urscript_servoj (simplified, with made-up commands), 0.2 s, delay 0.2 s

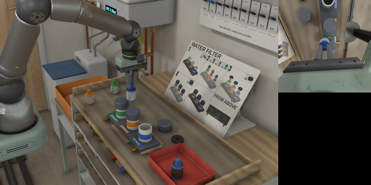R joints 72 31 68 108 -32 64 -82, 474 -154 188, 0 0 -100, -100 0 0, 13. Torso joints 524. Camera -64 -1145 752, 44 76 -47, 86 -50 0
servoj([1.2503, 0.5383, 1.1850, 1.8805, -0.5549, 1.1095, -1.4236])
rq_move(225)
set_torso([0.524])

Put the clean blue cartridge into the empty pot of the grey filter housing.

servoj([1.3881, 0.6078, 1.1317, 1.7794, -0.6023, 1.1522, -1.6354])
rq_move(255)
